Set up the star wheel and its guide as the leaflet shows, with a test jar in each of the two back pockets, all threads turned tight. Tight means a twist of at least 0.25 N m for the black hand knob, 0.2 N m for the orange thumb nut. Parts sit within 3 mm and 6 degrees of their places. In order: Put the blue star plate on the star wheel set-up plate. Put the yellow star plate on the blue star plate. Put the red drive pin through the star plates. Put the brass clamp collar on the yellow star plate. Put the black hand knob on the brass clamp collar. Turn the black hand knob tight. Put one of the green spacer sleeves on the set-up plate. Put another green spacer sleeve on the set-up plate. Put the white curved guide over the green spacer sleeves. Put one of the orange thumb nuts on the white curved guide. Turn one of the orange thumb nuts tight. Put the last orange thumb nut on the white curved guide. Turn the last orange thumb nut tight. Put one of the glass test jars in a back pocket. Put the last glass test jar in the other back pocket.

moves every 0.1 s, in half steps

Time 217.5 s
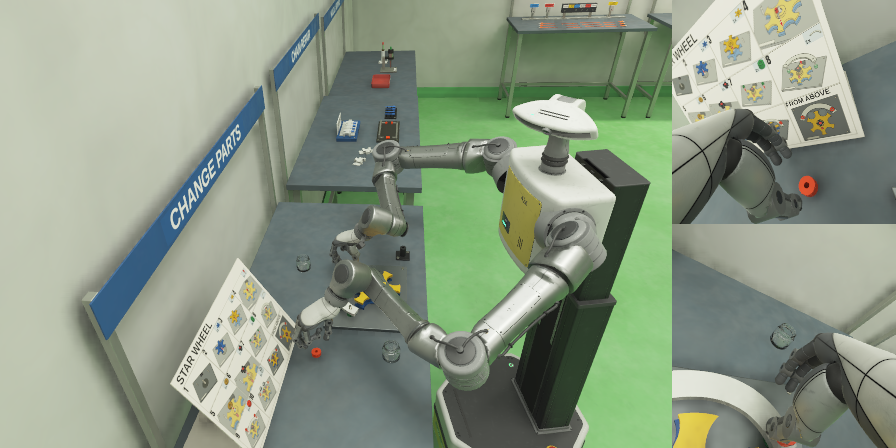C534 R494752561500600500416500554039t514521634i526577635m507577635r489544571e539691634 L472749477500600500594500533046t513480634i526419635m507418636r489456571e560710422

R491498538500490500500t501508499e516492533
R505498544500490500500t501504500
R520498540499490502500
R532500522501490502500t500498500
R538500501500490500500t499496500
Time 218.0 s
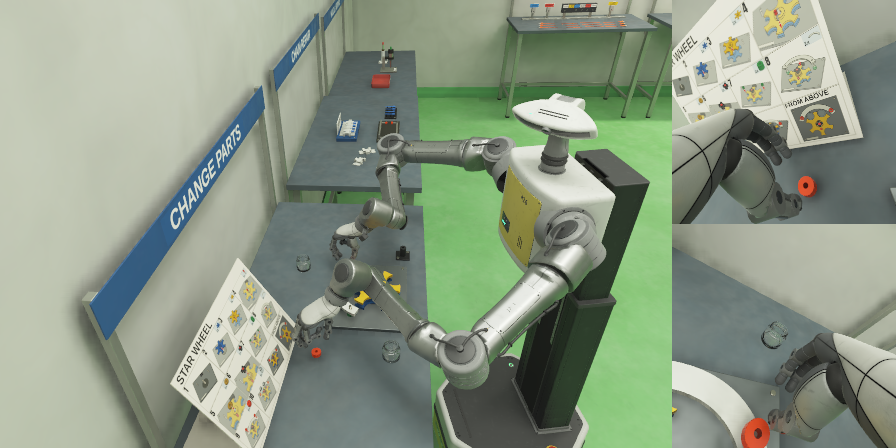C534 R496752570500600500412500547032t515529634i526577635m507577635r489544571e544690643 L473749477500600500594500533046t513480634i526419635m507418636r489456571e560710422

R535498483500490500500
R527498473500492500500
R517500466499492498500t499496501
R507498460499490498500
R493498462500492500500
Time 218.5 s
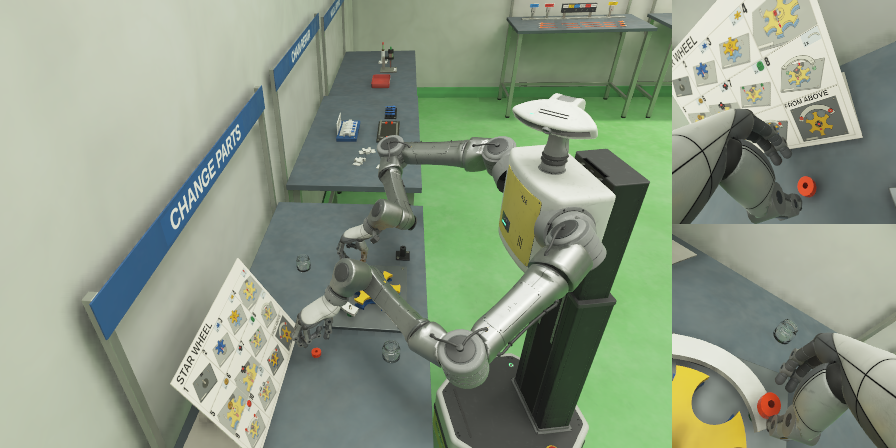C534 R502752564500600500408500539039t514522635i526577635m507577635r489544571e543691641 L473749478500600500594500533046t513480634i526419635m507418636r489456571e560710422

R486498469500492500500e485494477
R480498477498492501500t501504499
R475498487500492500500t501505499
R472498496501490502500t501506499
R471498509499490502500t501508499
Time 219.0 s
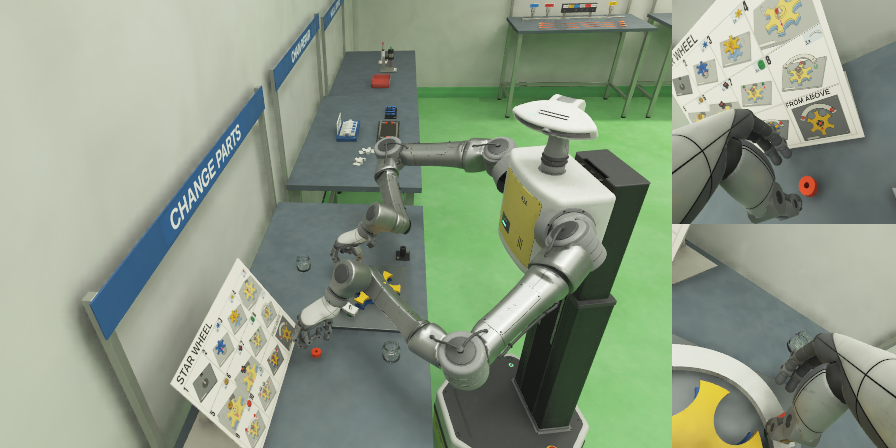C534 R496753559500600500405500531041t513520634i526577635m507577635r489544571e540690637 L472749477500600500594500533046t513480634i526419635m507418636r489456571e560710422

R475498522498492501500e512504517
R481498535500492500500t501509499e519506530
R494498542500490500500e521496533
R510498541500490500500e524496539
R515498529500492500500t499497500e520496532
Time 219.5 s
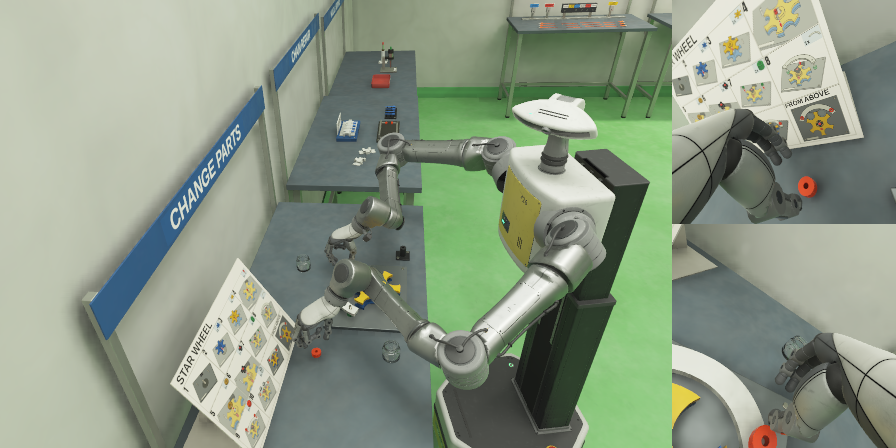C534 R493753566500600500403500524031t515529633i526577635m507577635r489544571e545690645 L472749477500600500594500533046t513480634i526419635m507418636r489456571e560710422

R510498514t499496501e512500517
Re501498502
hold
Rt500499500
R510498499501498502500
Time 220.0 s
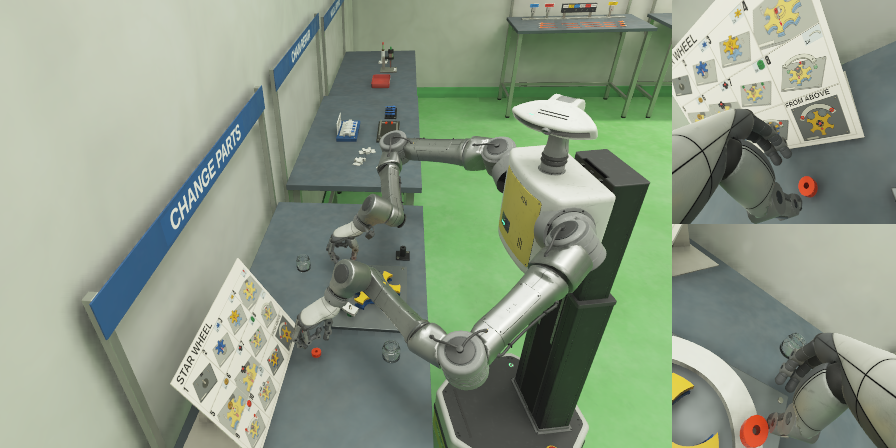C534 R494753568500600500403500522035t514525634i526577635m507577635r489544571e546689647 L472749477500600500594500533046t513480634i526419635m507418636r489456571e560710422

R527498498501494502500
R537498491500492500500
R536500481499492498500
R524500470500490500500
R516498462500490500500t499497500
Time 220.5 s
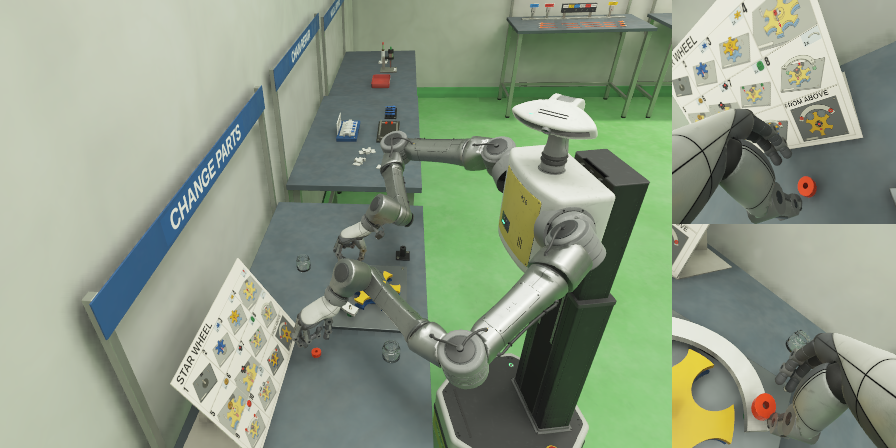C534 R500753566500600500401500517035t514525634i526577635m507577635r489544571e547690648 L472749478500600499594500533046t513480634i526419635m507418636r489456571e560710422

R503498461500492500500
R494498466500492500500
R486498473498490501500t501504500
R480498481498490501500t501506500
R474498489500492500500t501507499e490490488
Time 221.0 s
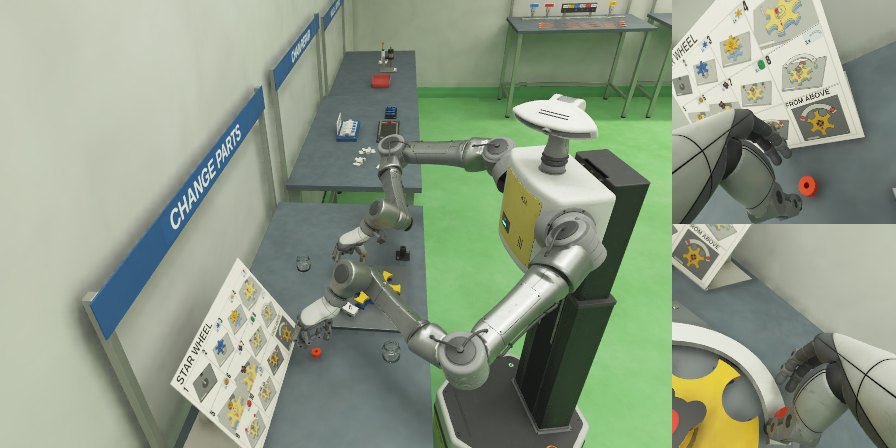C534 R499753558500600500400500507041t513519635i526577635m507577635r489544571e544691643 L472749477500600500594500533046t513480634i526419635m507418636r489456571e560710422

R470498499500492500500t501509499
R471498513501492502500t502510499
R473500527501490502500t501509499
R484500538500490500500
R500498542498490501500t500499500
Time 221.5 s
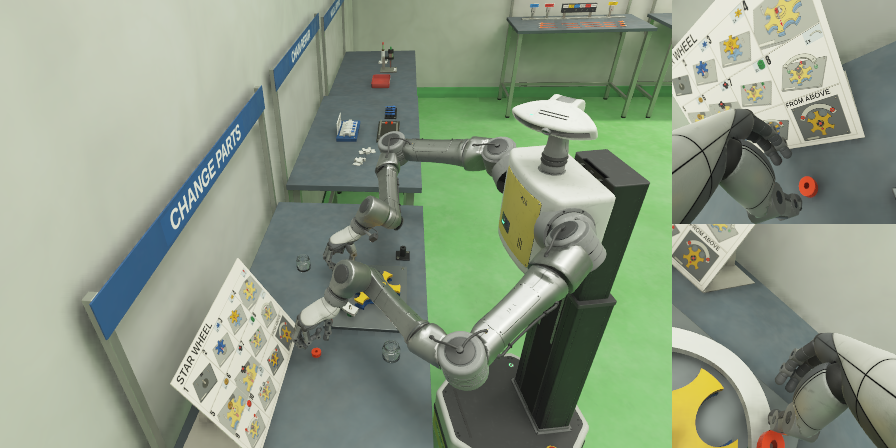C534 R492753561500600500400500499031t515529634i526577635m507577635r489544571e545688646 L472749477500600500594500533046t513480634i526419635m507418636r489456571e560710422

R519498534498490501500t499496500
R533498519500492500500
R539498503500492500500
R536500489500492500500t500498501
R530500476500490500500t499496501e493500492
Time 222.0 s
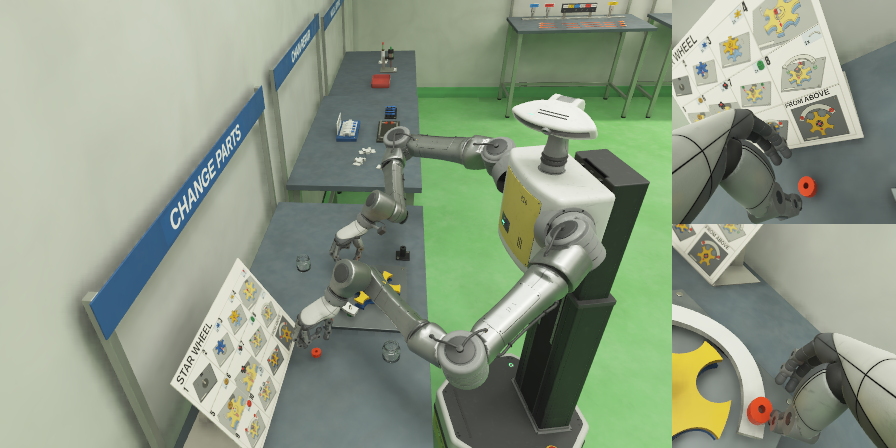C534 R498753566500600500400500492033t515527633i526577635m507577635r489544571e551688653 L472749477500600500594500533046t513480634i526419635m507418636r489456571e560710422

R523498466500490500500t499496501
R514498462500492500500
R504498465500492500500
R493498469500492500500t501504500
R484498474500492500500
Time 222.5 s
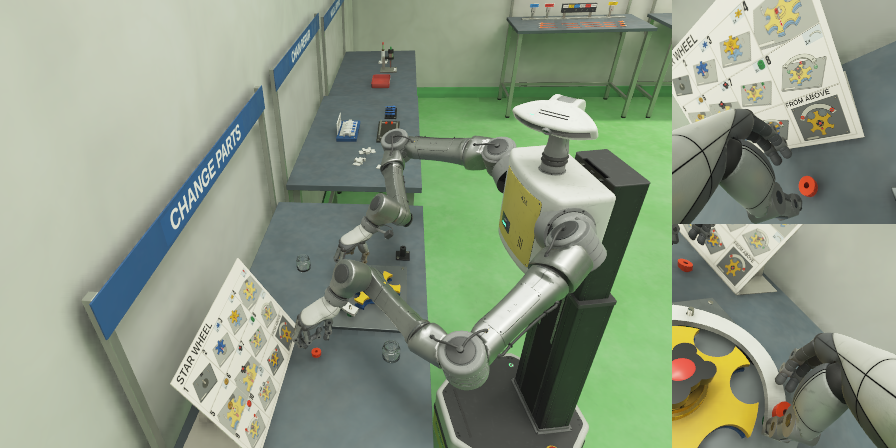C534 R501753558500600500401500483041t513520635i526577635m507577635r489544571e547688648 L472749477500600500594500533046t513480634i526419635m507418636r489456571e560710422

R478498482500490500500t501506499
R472498492500490500500t501508499
R468498504500492500500t502510498
R466498519501492502500
R473498533499490502500t501505499
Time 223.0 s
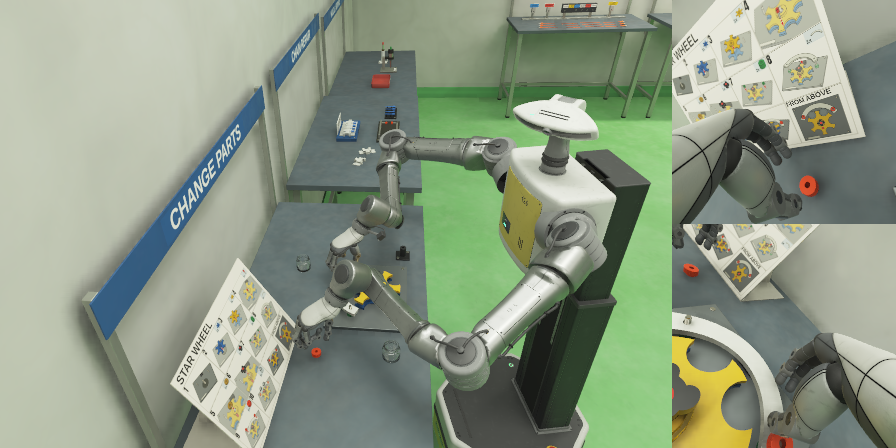C534 R494753556500600501403500476033t515528633i526577635m507577635r489544571e546687647 L472749477500600500594500533046t513480634i526419635m507418636r489456571e560710422

R489498541498490501500t500499500
R509498537500490500500t499497501e522484531
R527496525500490500500t499496501e521488527
R536498510500492500500e517494522
R539500498500492500500e510500512
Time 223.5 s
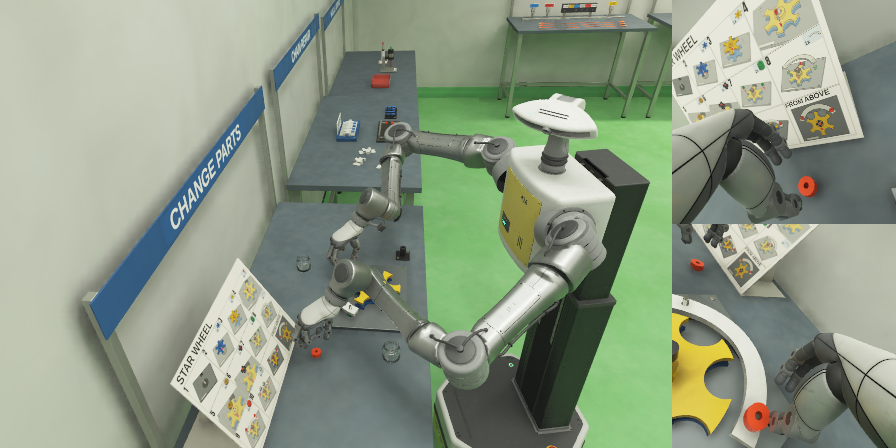C534 R496753564500600500405500467033t515527634i526577635m507577635r489544571e552684655 L472749477500600500594500533046t513480634i526419635m507418636r489456571e560710422

R535500485500490500500
R532500474500490500500t500497500
R522500468500492500500
R512500465500492500500t500503500
R502498466500492500500
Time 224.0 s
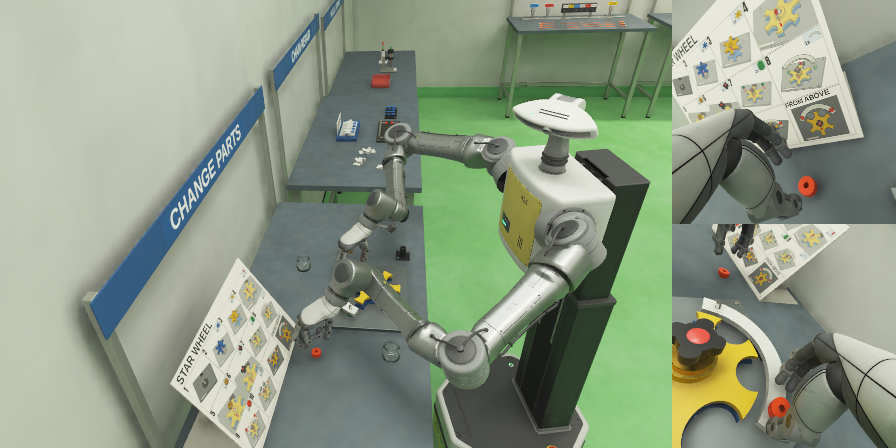C534 R502753559500600500409500459040t514520634i526577635m507577635r489544571e551685653 L473749477500600500594500533046t513480634i526419635m507418636r489456571e560710422

R493498471500492500500t501506500
R483496472500490500500t501507499
R470494471500490500500t501508499
R470492476t502509499
R483494486t501505499
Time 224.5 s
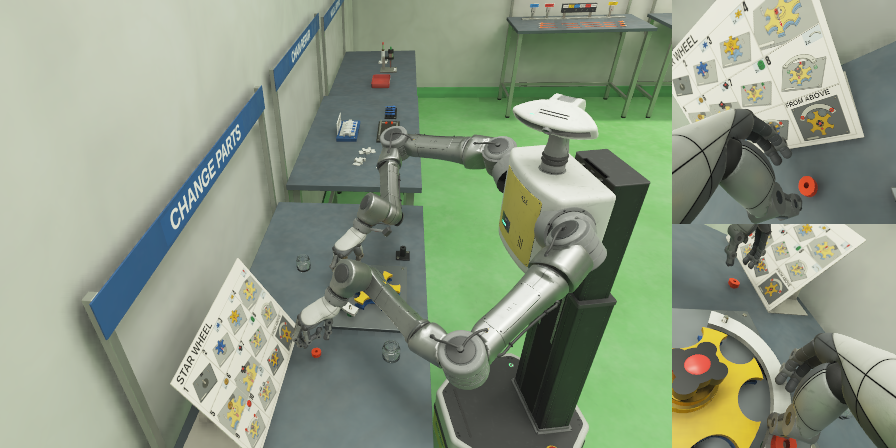C534 R497753552500600500412500453034t515527634i526577635m507577635r489544571e546685648 L472749477500600500594500533046t513480634i526419635m507418636r489456571e560710422

Rt500499500
hold
hold
Rt500498500
R496500501500498500500
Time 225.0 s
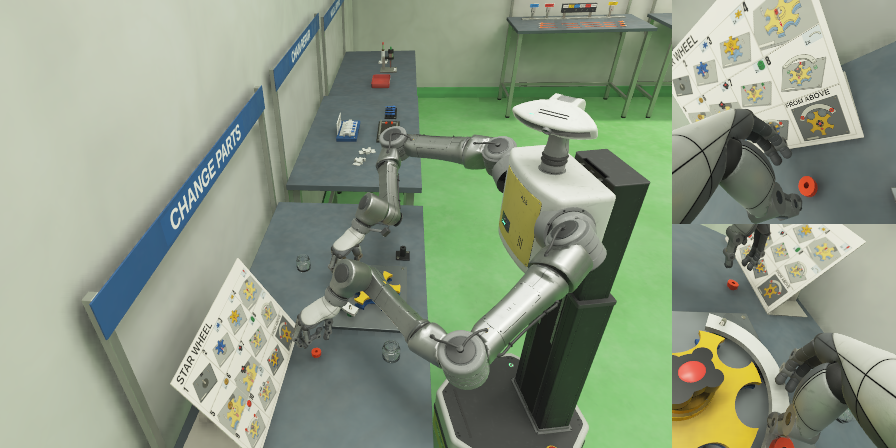C534 R496752551500600500412500453035t514526634i526577635m507577635r489544571e546685647 L472749477500600500594500533046t513480634i526419635m507418636r489456571e560710422

R474496504500496500500
R452494513500492500500e491478492
R457494536500490500500
R481496560500492500500
R518496566499492502500
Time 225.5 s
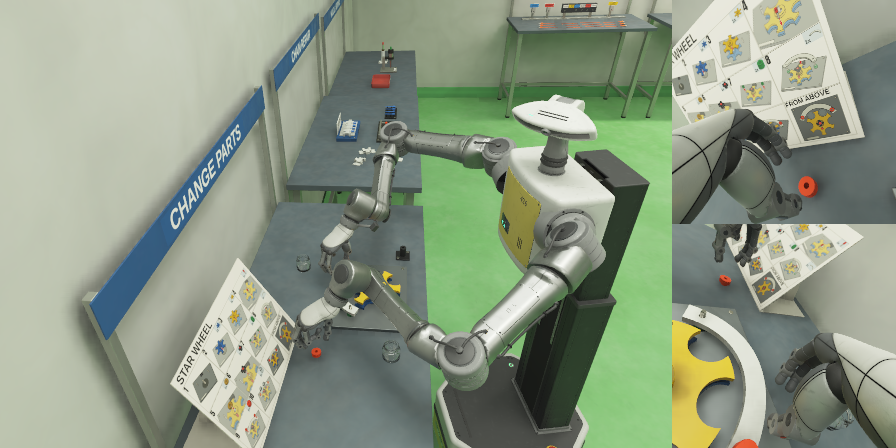C534 R488752558501600500415501447036t514525634i526577635m507577635r489544571e548680650 L472749477500600500594500533046t513480634i526419635m507418636r489456571e559710422

R547498551499492502500
R558504518500490500500
R557510487501490498500
R544508472502490499500
R531504472500492500500
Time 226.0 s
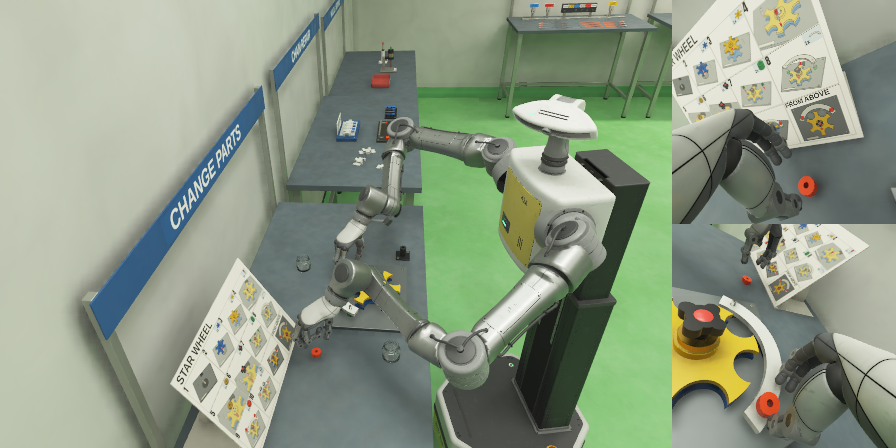C534 R500753562500600500420500440038t514522634i526577635m507577635r489544571e554681657 L472749477500600500594500533046t513480634i526419635m507418636r489456571e559710422

R523500472500492500500
R516498470500492500500t501505500e485498484
R505498467500490500500t501506500
R496498466500490500500
R483496463500492500500t501508499
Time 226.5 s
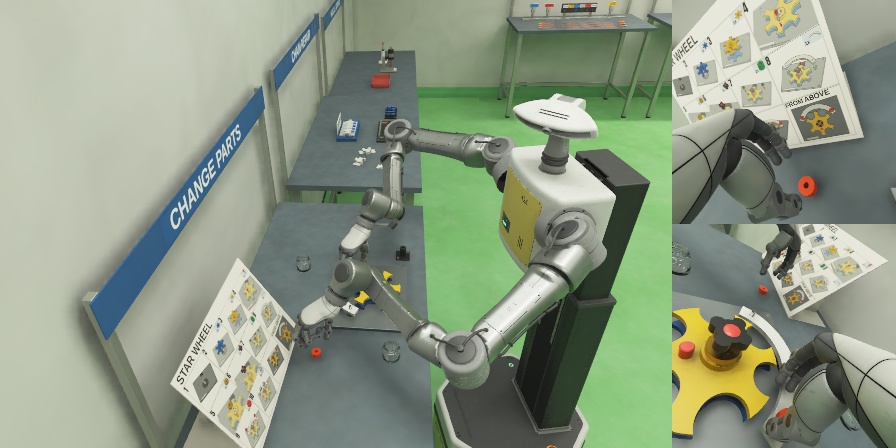C534 R503753555500600500425500434041t513520635i526577635m507577635r489544571e550681653 L473749477500600500594500533046t513480634i526419635m507418636r489456571e560710422

R472492463500492500500t502509499
R452490473500490500500t501508499
R442490488498490501500t500501500
R449492524498492501500t500497500
R468496554500492500500
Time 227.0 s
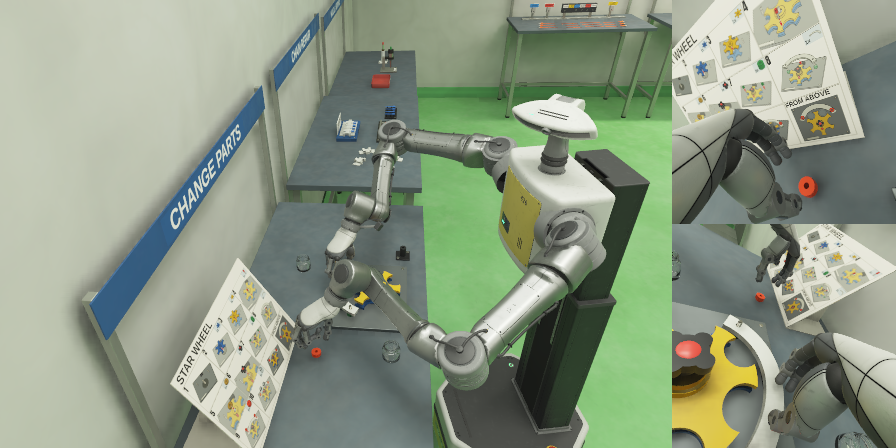C534 R491752551500600500430500428033t515528634i526577635m507577635r489544571e545678647 L472749477500600500594500533046t513480634i526419635m507418636r489456571e560710422

R501496565501490502500
R530498558501490502500e531476541
R552506532500492500500
R557508503500492500500
R550508487500492500500
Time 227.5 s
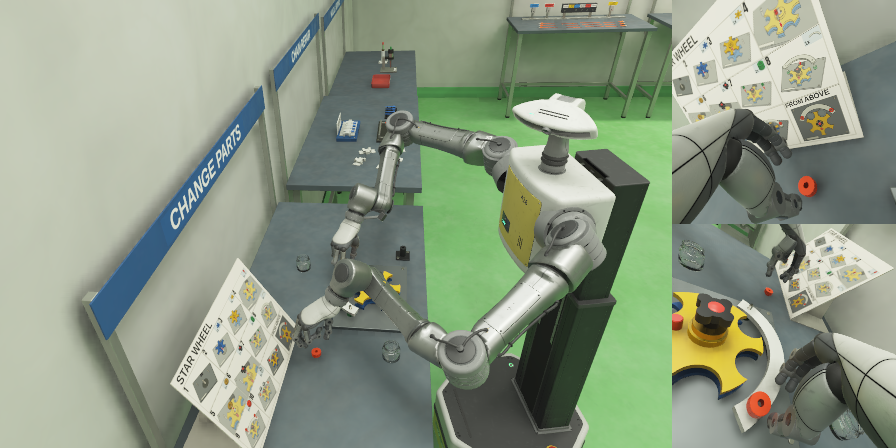C534 R498753562499600500437500423035t514525634i526577635m507577635r489544571e553674656 L473749477500600500594500533046t513480634i526419635m507418636r489456571e560710422

R537504484500492500500
R525498494499494498500t500501500
R517496509t500501500m500499500
R510496512i500496500m500496500
hold
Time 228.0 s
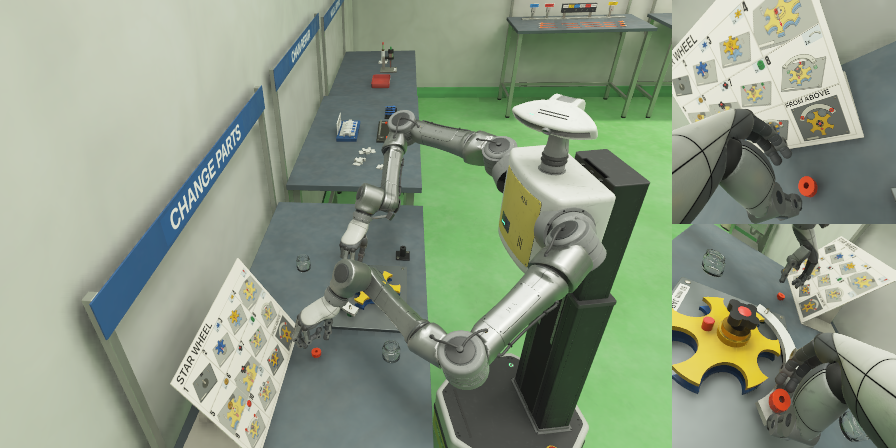C534 R504753562500600500440500420036t514524634i526576635m507575635r489544571e555674659 L472749477500600500594500533046t513480634i526419635m507418636r489456571e560710422

Rm500496500
Ri500496500m500496500
Rm500496500
Ri500496500m500496500
Ri500496500m500496500
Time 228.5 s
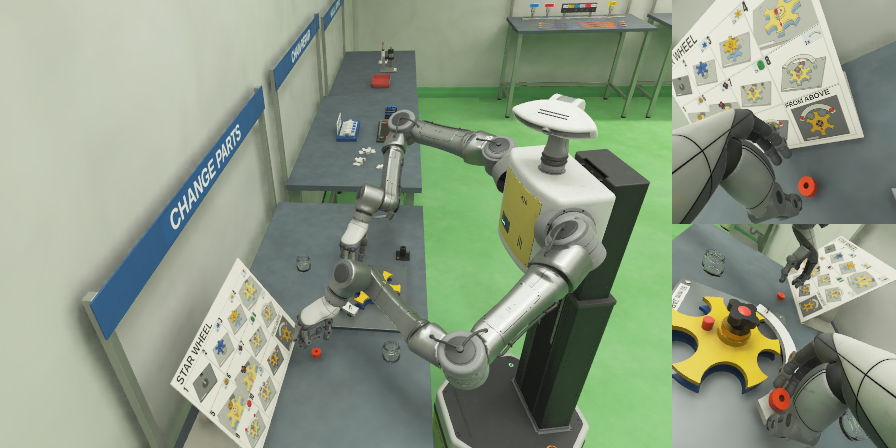C534 R504753562500600500440500420029t514523634i526569635m507569635r489544571e555674658 L472749477500600500594500533046t513480634i526419635m507418636r489456571e560710422

R502498499m500501500
Ri500499500m500501500
Rt501511498i499497499m500495498r500500499
Rt502525494i498490497m500488496r500500497
Rt504537487i497483494m499482492
Rt504535485i497482493m499481491r500500497
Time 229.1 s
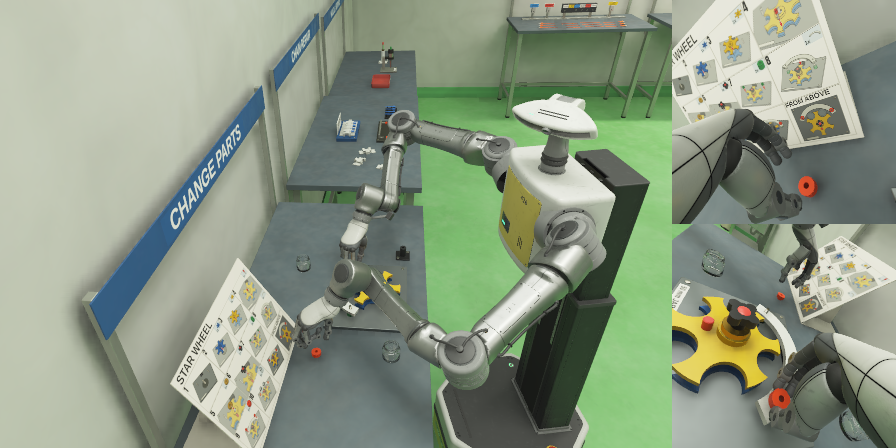C534 R504753562500600500440500420018t516532633i526567635m506567635r489544568e555674658 L472749477500600500594500533046t513480634i526419635m507418636r489456571e560710422

R502498501500502500500t504536484i497480492m499480490r500500497
R502498499500514500500t504535484m499479490r500500497
R502498499500530500500t503535484r500500497
R502498499500546500500t504535484r500501497
R502498499501558502500t503535484m503483491r500501497
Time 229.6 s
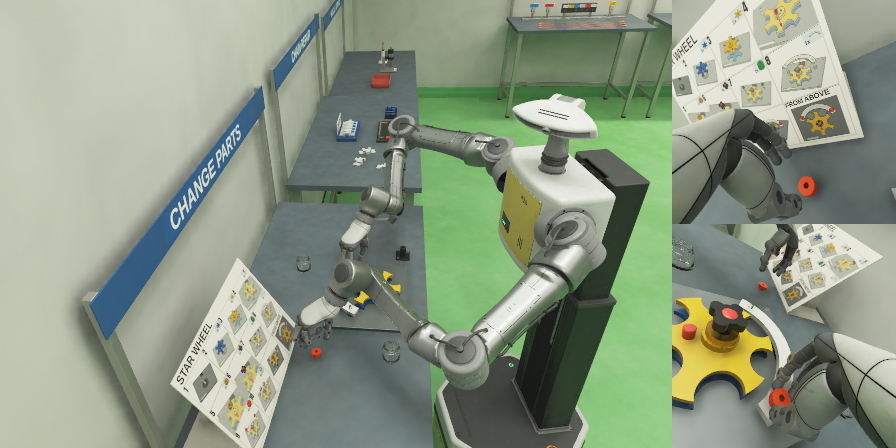C534 R504753562500600499422500437015t516533633i527566635m502563634r489544564e555680659 L472749477500600500594500533046t513480634i526419635m507418636r489456571e560710422

R502498499501564502500t503535484r500501497e485540479
R504498499500564500500t503535484i495480492
R505498496500564500500t503535484r500501498
R507500496500564500500t503535484m498481491
R507500496500564500500t503535484r500501499
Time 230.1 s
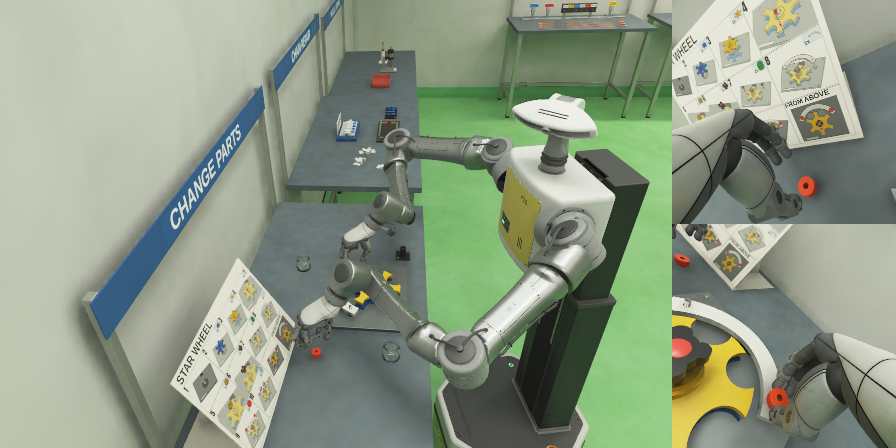C534 R504753562499600499400499491017t516533633i527567635m508566635r489546560e551690653 L472749477500600500594500533046t513480634i526419635m507418636r489456571e560710422

R505500494501562498500t503535484e466528450
R505500494501552498500t503535484
R505500494501540498500t504535484
R505500496499522498500t504535484
Rt504535484
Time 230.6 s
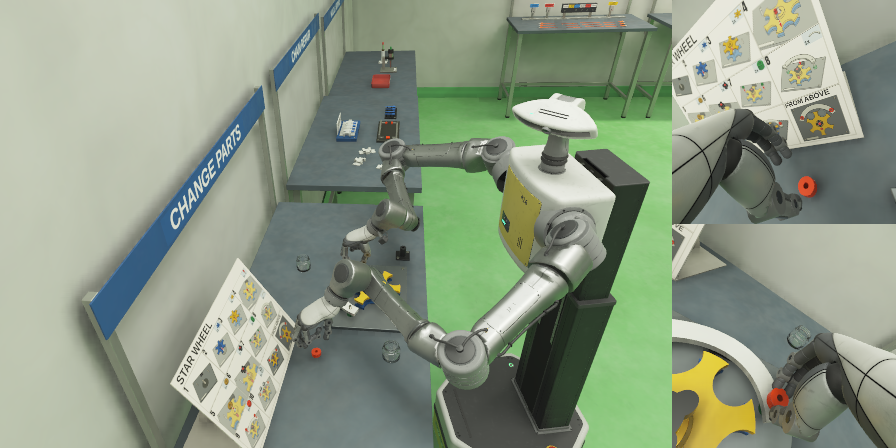C534 R504753562499600500403499526017t516533633i527566635m508566635r489546560e545695644 L472749477500600500594500533046t513480634i526419635m507418636r489456571e560709422

Rt504535484
Rt504535484
R503500497501502498500t504535484
R503500495501514498500t504535484
R505500494500530500500t504535484e482508470
R505500494500546500500t504536484
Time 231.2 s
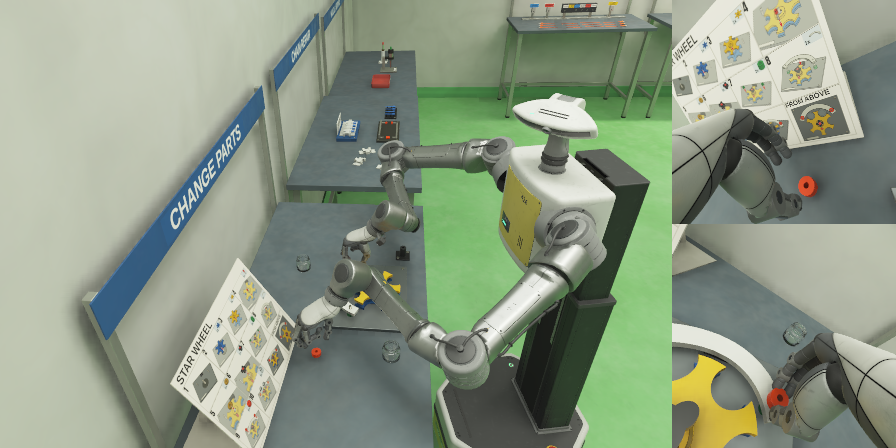C534 R504753562499600500407499536017t516533633i527566635m508566635r489546560e544696641 L472749477500600500594500533046t513480634i526419635m507418636r489456571e560710422

R503500495499556498500t504535484m498480490e468492449
R503500495499552498500t504535484e468478451
R503498495499540498500t504535484e473472460
R503498497499524498500t504536484
Rt504536484
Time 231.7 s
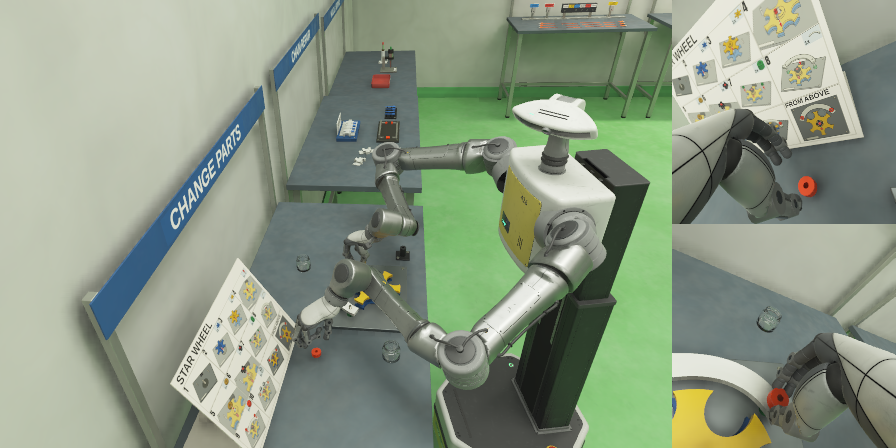C534 R504753562499600500426500567017t516533633i527566635m509566635r489546560e538693632 L472749477500600500594500533046t513480634i526419635m507418636r489456571e560710422

Rt504536484
Rt505536484
R503498495500504500500t505536484e495496491
R503500495499516498500t505536484e488484481
R503500495499530498500t505536484e481476466
